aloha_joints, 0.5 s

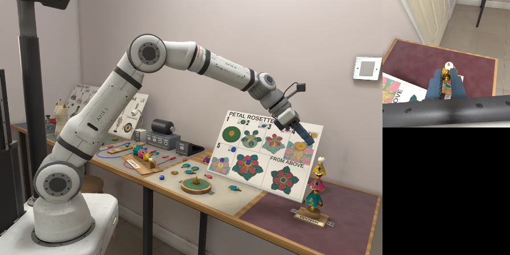R joints -16 29 79 -42 39 -118, 780 115 257, 68 -23 -69, -34 -94 -1, 13. Torso joints 352. Base. Camera 385 -695 475, 3 97 -23, 100 -2 5
[-0.287, 0.509, 1.382, -0.725, 0.682, -2.066, 0.12, 0.352, 0.000, 0.000, 0.000]

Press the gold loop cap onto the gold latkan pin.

[-0.283, 0.512, 1.374, -0.729, 0.685, -2.065, 0.00, 0.352, 0.000, 0.000, 0.000]
